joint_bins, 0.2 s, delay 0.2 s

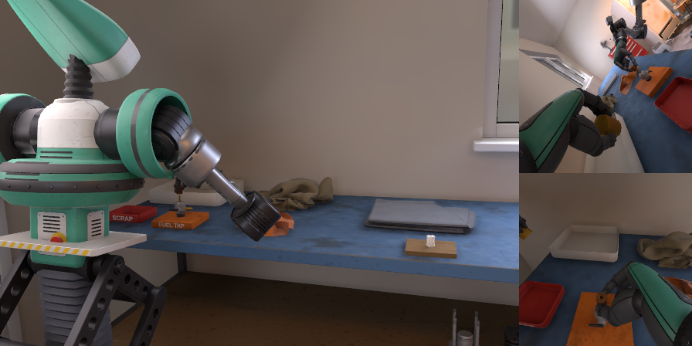R joints 37 33 -43 129 23 -76 82, 470 0 118, 11 58 -81, 99 -17 2, 5, tips 14 32 124, 16 58 125, 7 44 65, -9 40 58, -21 40 52. L joints 86 39 -69 34 141 -96 -110, 612 268 172, 20 -51 -84, 22 86 -47, 28, tips 15 -27 124, 23 -68 125, 6 -71 125, -10 -43 56, -22 -41 51. Torso joints 236. Base. Camera -859 -789 429, 92 36 -18, 36 -93 -4

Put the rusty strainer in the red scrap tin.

128 128 128 128 128 128 128 0 128 128 128 128 128 128 128 128 128 127 129 127 128 128 128 128 128 128 128 128 128 128 33 128 128 128 128 128 128 128 128 128 128 128 128 128 128 128 128 128 128 128
